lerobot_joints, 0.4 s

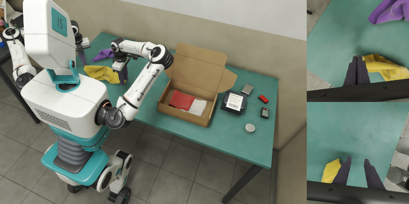R joints 126 19 -116 105 -59 72 -21, 399 -58 108, 0 -1 -100, -100 -7 0, 37. L joints 114 54 -108 105 104 -88 -82, 447 266 95, 0 -1 -100, 76 -65 0, 2. Torso joints 258. Base. Camera -360 -579 1018, 58 25 -77, 40 -91 1
{"right_j1.pos": 125.9, "right_j2.pos": 19.4, "right_j3.pos": -115.5, "right_j4.pos": 104.9, "right_j5.pos": -59.2, "right_j6.pos": 72.2, "right_j7.pos": -21.2, "right_grip.pos": 29, "left_j1.pos": 114.5, "left_j2.pos": 53.6, "left_j3.pos": -108.4, "left_j4.pos": 104.8, "left_j5.pos": 104.5, "left_j6.pos": -87.8, "left_j7.pos": -82.0, "left_grip.pos": 2, "t1.pos": 257.8, "forward.pos": 0.0, "left.pos": 0.0, "turn_left.pos": 0.0}

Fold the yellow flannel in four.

{"right_j1.pos": 125.9, "right_j2.pos": 18.6, "right_j3.pos": -115.4, "right_j4.pos": 104.4, "right_j5.pos": -58.9, "right_j6.pos": 71.9, "right_j7.pos": -21.0, "right_grip.pos": 29, "left_j1.pos": 114.4, "left_j2.pos": 53.8, "left_j3.pos": -108.6, "left_j4.pos": 105.0, "left_j5.pos": 104.2, "left_j6.pos": -87.6, "left_j7.pos": -82.0, "left_grip.pos": 0, "t1.pos": 257.6, "forward.pos": -0.1, "left.pos": 0.0, "turn_left.pos": 0.0}
